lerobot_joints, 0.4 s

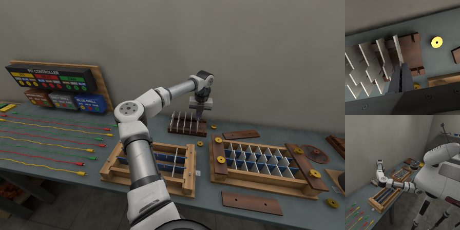R joints -40 99 88 82 81 93 136, 823 -18 946, 0 0 -100, 2 -100 0, 2. Torso joints 607. Base. Camera 255 16 1410, 76 15 -63, 19 -98 0
{"j1.pos": -39.9, "j2.pos": 99.3, "j3.pos": 88.4, "j4.pos": 82.3, "j5.pos": 81.0, "j6.pos": 92.6, "j7.pos": 136.0, "grip.pos": 2, "t1.pos": 606.5, "forward.pos": 0.0, "left.pos": 0.0, "turn_left.pos": 0.0}

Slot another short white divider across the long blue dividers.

{"j1.pos": -40.6, "j2.pos": 104.9, "j3.pos": 83.5, "j4.pos": 80.7, "j5.pos": 76.2, "j6.pos": 98.4, "j7.pos": 136.8, "grip.pos": 0, "t1.pos": 606.5, "forward.pos": 0.0, "left.pos": -0.2, "turn_left.pos": 0.0}
